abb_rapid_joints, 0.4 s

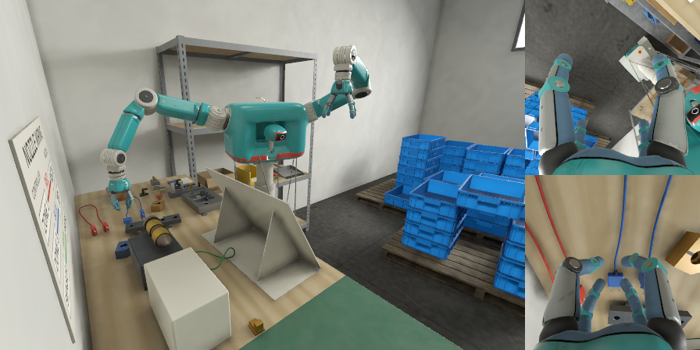R joints 59 113 -118 86 125 -43 -92, 151 -727 62, -7 -1 -100, 57 82 -4, 37, tips 0 -25 123, 25 0 123, 0 25 123, -25 0 123. L joints 108 44 -67 78 -69 108 -28, 466 129 433, 0 0 -100, 0 -100 0, 126, tips 0 73 123, 73 0 123, 0 -73 123, -73 0 123. Torso joints 532. Base. Camera 1299 -544 510, -88 36 -30, 38 92 -1
T_ROB_R: MoveAbsJ [58.9,113.4,-118.1,86.0,124.7,-42.5,-91.8], vmax, fine, tool0;
T_ROB_R: g_MoveTo 36.5;
T_ROB_R: Set_thumb [0.0,-24.9,123.3];
T_ROB_R: Set_index [25.3,0.0,123.4];
T_ROB_R: Set_middle [0.0,25.1,123.2];
T_ROB_R: Set_ring [-24.9,0.0,123.1];
T_ROB_L: MoveAbsJ [108.3,43.9,-66.6,77.6,-69.5,108.4,-28.0], vmax, fine, tool0;
T_ROB_L: g_MoveTo 126.1;
T_ROB_L: Set_thumb [0.0,72.7,123.1];
T_ROB_L: Set_index [72.8,0.0,123.1];
T_ROB_L: Set_middle [0.0,-72.8,123.1];
T_ROB_L: Set_ring [-72.8,0.0,123.1];
Set_torso [532.2];
Set_base [0.0,0.0,0.0];

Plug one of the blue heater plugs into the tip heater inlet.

T_ROB_R: MoveAbsJ [58.4,113.3,-119.3,87.6,129.1,-37.3,-94.9], vmax, fine, tool0;
T_ROB_R: g_MoveTo 65.5;
T_ROB_R: Set_thumb [0.0,-39.5,123.3];
T_ROB_R: Set_index [39.8,0.0,123.4];
T_ROB_R: Set_middle [0.0,39.5,123.1];
T_ROB_R: Set_ring [-39.4,0.0,123.1];
Set_base [-0.1,0.0,0.0];
